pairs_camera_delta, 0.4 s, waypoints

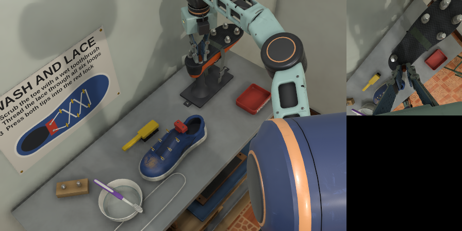R 87 -196 1296, 7 61 79, 96 -26 11, 14. Base. Camera 1132, -7 -61 -79

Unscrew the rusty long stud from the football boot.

position x=+0 y=+0 z=+0 grip=+11 | base forward=+0 left=+0 turn_left=+0.0
